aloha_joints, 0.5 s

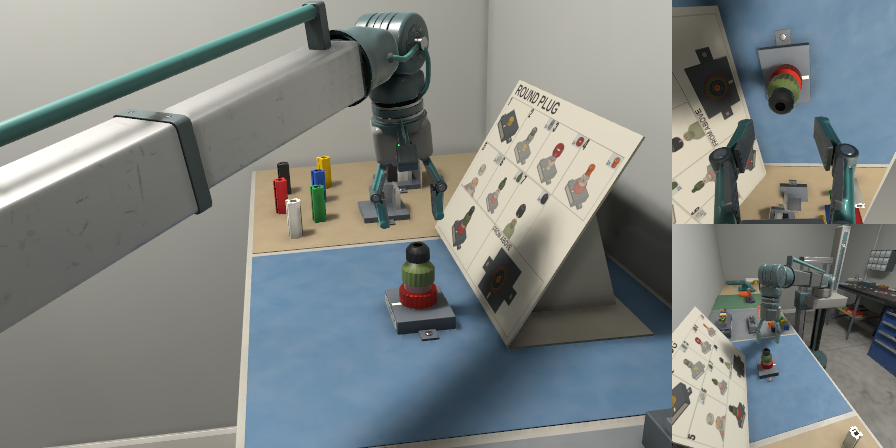R joints 42 98 226 225 0 -89 142, 743 -632 1036, 12 -11 -99, 8 99 -10, 60. Torso joints 637. Camera -78 -467 1348, 93 -7 -36, -10 -99 -6
[0.739, 1.717, 0.226, 0.225, -0.002, -1.553, 2.477, 0.62, 0.637]

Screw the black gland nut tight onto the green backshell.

[0.712, 1.735, 0.192, 0.191, 0.004, -1.352, 2.205, 0.62, 0.637]
